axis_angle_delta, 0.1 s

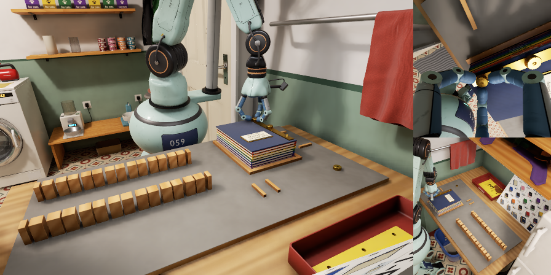R 224 220 76, 0 0 -100, 58 -82 0, 23, tips 0 -20 132, 17 9 132, -17 10 132. Base. Camera 884 -243 363, -84 36 -40, 41 91 -4

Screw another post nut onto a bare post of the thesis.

position: 0.0 0.0 0.0; rotation: 0.00 0.00 1.00 30.0; gripper: 2.4; thumb: 0.0 0.0 0.0; index: 0.0 0.1 0.1; middle: -0.1 0.0 0.1
base: 0.0 0.0 0.0
